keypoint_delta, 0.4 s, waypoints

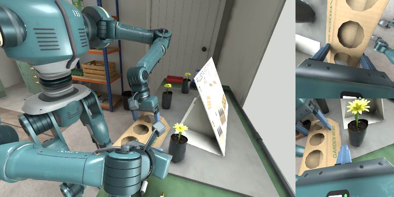R 42 344 302, 38 58 72, 89 -1 -46, 0. L 7 360 457, 19 98 -8, -87 21 45, 88. Base. Camera 415, 1 46 89, 100 -3 0

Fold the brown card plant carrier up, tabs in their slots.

R496540501496500502504500498 L501502499502498500494502503
